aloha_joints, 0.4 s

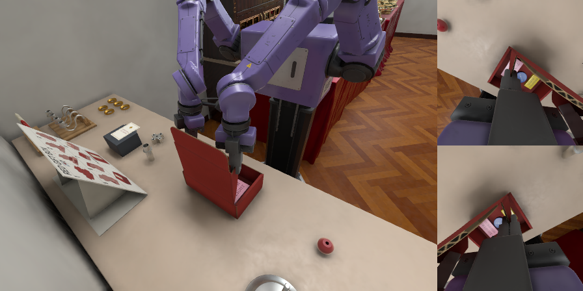R joints 143 0 28 94 -15 -60 82, 534 -87 970, 14 -8 -99, -41 -91 1, 6. L joints 148 -11 18 94 5 -55 64, 537 91 972, 14 7 -99, 37 -93 -1, 2. Torso joints 716. Base. Camera 835 312 1393, -55 -51 -67, -62 78 -9
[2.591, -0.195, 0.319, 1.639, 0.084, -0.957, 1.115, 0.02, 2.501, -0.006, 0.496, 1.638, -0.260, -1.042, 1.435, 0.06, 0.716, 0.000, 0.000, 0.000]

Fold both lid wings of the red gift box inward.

[2.591, -0.204, 0.317, 1.636, 0.092, -0.960, 1.134, 0.00, 2.502, -0.018, 0.494, 1.632, -0.250, -1.040, 1.450, 0.00, 0.716, 0.000, 0.000, 0.000]
